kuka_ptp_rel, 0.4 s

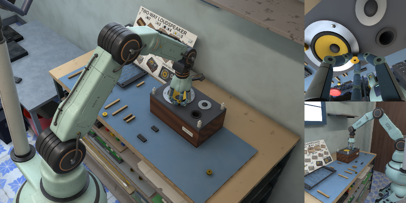R joints 0 31 89 0 52 150, 537 0 153, 0 0 -100, -86 -50 0, 16, tips 0 -16 146, 12 8 145, -11 14 146. Torso joints 288. Base. Camera -232 -644 1115, 49 52 -70, 73 -68 0

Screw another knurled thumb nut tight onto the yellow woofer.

PTP_REL {A1 0.10, A2 0.05, A3 -0.10, A4 0.15, A5 0.09, A6 13.26}
GRIP(1.2)
SET_thumb({thumb_x 0.0, thumb_y 0.9, thumb_z -1.1})
SET_index({index_x 1.6, index_y 0.2, index_z 1.7})
SET_middle({middle_x -0.7, middle_y -1.5, middle_z -0.2})
